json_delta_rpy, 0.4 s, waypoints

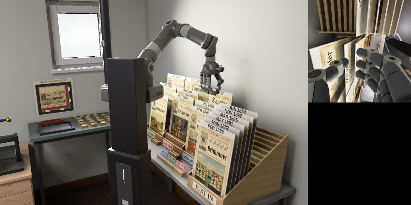R 209 -377 518, 8 -4 -100, -85 52 -9, 17, tips 0 -39 176, 30 1 173, 0 1 173, -30 1 173. Base. Camera -1248 -909 820, 82 52 -23, 53 -85 -3

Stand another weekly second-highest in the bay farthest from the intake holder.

{"arm": {"position": {"x": -65.2, "y": -124.9, "z": 20.3}, "rotation": {"roll": -0.3, "pitch": 0.1, "yaw": 0.0}, "thumb": {"thumb_x": 0.0, "thumb_y": 0.2, "thumb_z": 0.1}, "index": {"index_x": 0.0, "index_y": 0.5, "index_z": -0.2}, "middle": {"middle_x": 0.0, "middle_y": 0.5, "middle_z": -0.2}, "ring": {"ring_x": 0.0, "ring_y": 0.5, "ring_z": -0.2}}, "base": {"forward": -0.1, "left": 0.0, "turn_left": 0.0}}
